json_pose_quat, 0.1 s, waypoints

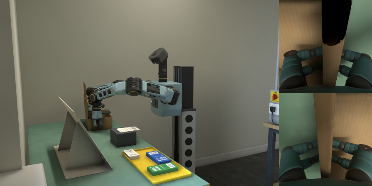R 555 -122 7, 1 -2 -100, -8 100 -2, 8, tips 19 -11 109, 19 13 109, -19 13 109, -19 -11 108. L 534 105 0, 1 -1 -100, -8 100 -1, 2, tips 19 13 107, 19 -6 107, -19 -6 107, -19 12 107. Base. Camera 590 1737 456, -20 -97 -13, -98 21 -1
{"right": {"position": [0.555, -0.122, 0.007], "rotation": [0.002, -0.038, 0.999, -0.011], "gripper": 0.008, "thumb": [0.019, -0.011, 0.109], "index": [0.019, 0.013, 0.109], "middle": [-0.019, 0.013, 0.109], "ring": [-0.019, -0.011, 0.108]}, "left": {"position": [0.534, 0.105, 0.000], "rotation": [0.002, -0.040, 0.999, -0.005], "gripper": 0.002, "thumb": [0.019, 0.013, 0.107], "index": [0.019, -0.006, 0.107], "middle": [-0.019, -0.006, 0.107], "ring": [-0.019, 0.012, 0.107]}, "base": [0.000, 0.000, 0.000]}

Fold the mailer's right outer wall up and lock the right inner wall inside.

{"right": {"position": [0.555, -0.122, -0.010], "rotation": [0.003, -0.038, 0.999, -0.017], "thumb": [0.019, -0.012, 0.107], "index": [0.019, 0.013, 0.108], "middle": [-0.019, 0.013, 0.108], "ring": [-0.019, -0.011, 0.107]}, "left": {"position": [0.534, 0.107, -0.004], "rotation": [-0.002, -0.039, 0.999, -0.008], "gripper": 0.000, "thumb": [0.019, 0.000, 0.095], "index": [0.019, 0.011, 0.088], "middle": [-0.019, 0.011, 0.088], "ring": [-0.019, -0.006, 0.089]}}
